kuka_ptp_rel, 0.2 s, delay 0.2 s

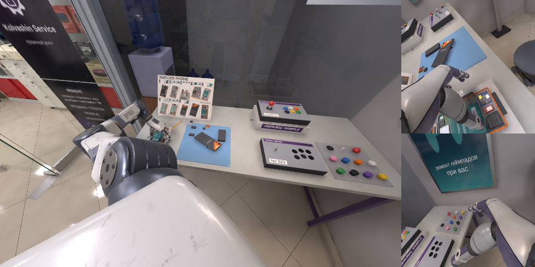R joints 79 53 -66 139 -147 88 -43, 529 -133 417, 58 58 -57, 73 -68 7, 96, tips 15 -12 123, 21 106 124, 4 106 125, -13 107 122, -28 104 102. L joints -44 55 48 62 105 -90 -95, 177 665 52, -12 -11 -99, -74 67 1, 96, tips 15 9 124, 24 -102 125, 6 -102 126, -10 -41 66, -22 -40 59. Torso joints 811. Base. Head 57 46. Camera 93 68 670, 37 58 -72, 84 -54 0

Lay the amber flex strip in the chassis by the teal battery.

L: PTP_REL {A1 0.11, A2 -0.04, A3 -0.79, A4 0.99, A5 -0.03, A6 -0.27, A7 1.77}
L: GRIP(95.6)
